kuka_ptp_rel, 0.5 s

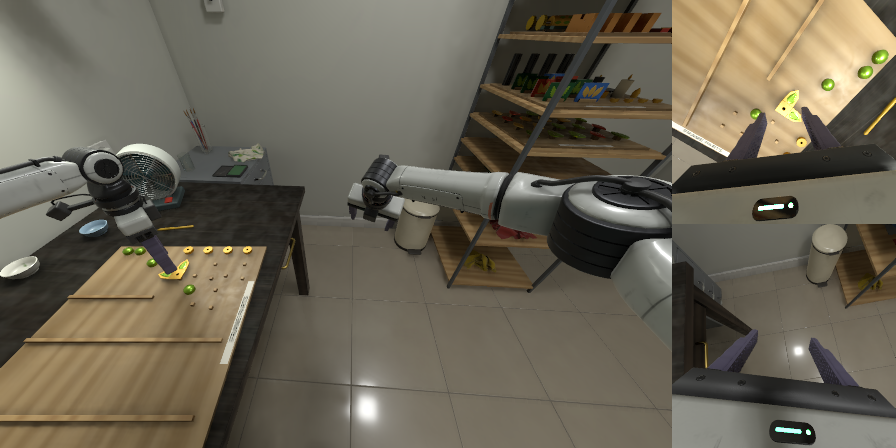R joints 92 4 -108 58 -108 59 79, 690 -22 85, 52 0 -85, -22 -97 -14, 96. L joints 89 71 -94 82 91 -85 -27, 466 494 82, -1 0 -100, 60 80 0, 65. Torso joints 298. Base. Camera 156 11 525, 75 10 -65, 14 -99 0

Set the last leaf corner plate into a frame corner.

R: PTP_REL {A1 -0.26, A2 -0.35, A3 0.04, A4 -0.70, A5 0.13, A6 -0.10, A7 -0.34}
L: PTP_REL {A1 -0.06, A2 0.07, A3 0.02, A4 0.09, A5 -0.18, A6 0.14, A7 0.01}
SET_base({forward 4.2, left 0.0, turn_left -0.29})
